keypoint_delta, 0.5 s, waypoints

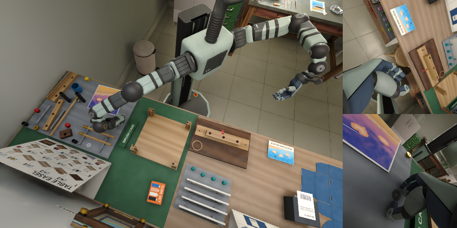R -285 955 373, 0 100 0, 57 0 82, 22, tips 13 15 90, 14 63 91, 5 37 62, -9 34 56. L 579 718 445, -93 28 -24, -33 -91 25, 20, tips 12 -23 105, 18 -55 105, 3 -55 105, -10 -56 102. Base. Camera 962, 3 91 42, 100 -3 0

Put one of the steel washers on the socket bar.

R500501499502500506498500498t500500500i500500500m500500500r500500500 L501500500501504500498496502t500500500i500499501m500501500r500500500 B500500500
